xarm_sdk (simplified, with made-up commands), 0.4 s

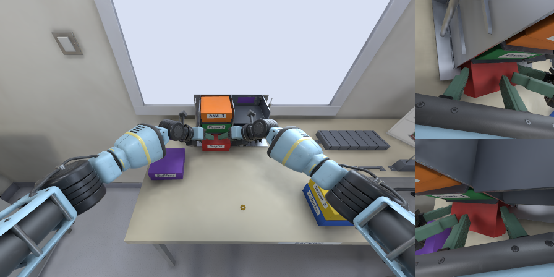R 698 -87 70, 48 56 -68, 32 -83 -46, 56. L 696 10 70, 48 -57 -67, -34 -82 45, 56. Base. Head 0 44. Camera 153 0 593, 72 0 -69, 0 -100 0
right.set_servo_cartesian([698.1, -86.6, 69.6, -145.8, -35.0, -0.1])
right.set_gripper_position(436)
left.set_servo_cartesian([695.5, 9.8, 69.9, 146.0, -36.4, -0.8])
left.set_gripper_position(435)
base.move(0.0, 0.0, 0.0)
head.move(-0.1, 44.0)

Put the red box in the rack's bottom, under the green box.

right.set_servo_cartesian([696.8, -90.0, 70.2, -145.5, -35.0, -0.2])
right.set_gripper_position(422)
left.set_servo_cartesian([694.0, 14.1, 70.2, 145.5, -36.2, -0.9])
left.set_gripper_position(423)
base.move(0.0, 0.1, 0.0)
head.move(-0.2, 44.0)
